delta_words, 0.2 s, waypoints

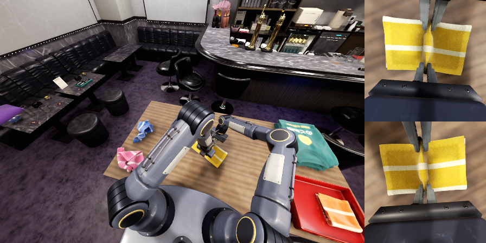R 232 788 451, -16 97 -18, -74 0 68, 9. L 163 787 375, 16 97 18, 74 0 -67, 8. Base. Camera 823, 0 76 65, 100 0 0

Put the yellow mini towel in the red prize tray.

R up 16 tipaway 0 close 2 L up 16 tipaway 0 close 3 B500500500
